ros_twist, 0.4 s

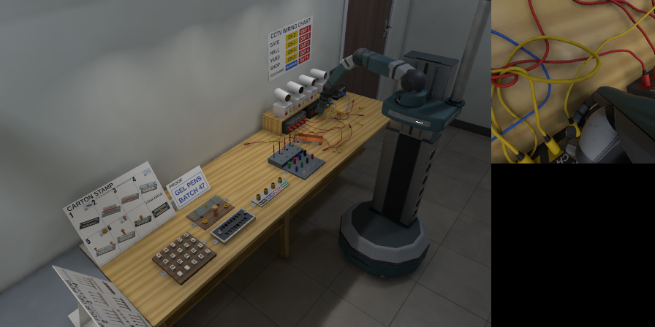R -139 -645 27, -64 -47 -61, 69 0 -72, 0, tips 19 36 105, 18 57 108, 6 45 63. Base. Camera 1756 622 1243, -54 -60 -59, -71 70 -6

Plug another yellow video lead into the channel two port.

twist: {linear: {x: 0.000, y: -0.002, z: 0.002}, angular: {x: 0.00, y: 0.00, z: 0.00}}
gripper: {position: 0.000}
thumb: {thumb_x: 0.000, thumb_y: 0.000, thumb_z: 0.000}
index: {index_x: 0.000, index_y: 0.000, index_z: 0.000}
middle: {middle_x: 0.000, middle_y: 0.000, middle_z: 0.000}
cmd_vel: {linear: {x: 0.000, y: 0.000}, angular: {z: 0.000}}
